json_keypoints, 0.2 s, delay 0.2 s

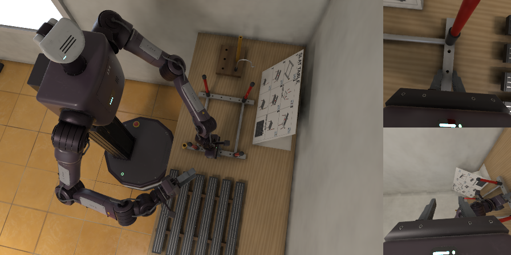R 492 -241 375, 70 71 -6, 0 -8 -100, 55. L 566 -49 16, 34 1 -94, 1 -100 0, 24. Base. Camera 605 -428 1541, -13 30 -95, 98 21 -6
{"right": {"points": [408.0, -326.2, 381.6, 491.9, -237.6, 412.0, 492.1, -244.0, 337.2]}, "left": {"points": [525.8, -49.3, 128.9, 566.3, -70.5, 15.8, 566.1, -26.8, 16.0]}, "base": [0.0, 0.0, 0.000]}

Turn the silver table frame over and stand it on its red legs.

{"right": {"points": [408.2, -326.8, 381.6, 492.1, -238.1, 411.9, 492.3, -244.6, 337.1]}, "left": {"points": [525.0, -43.3, 145.1, 565.5, -58.8, 32.7, 565.3, -38.5, 31.7]}, "base": [0.0, -0.1, 0.000]}
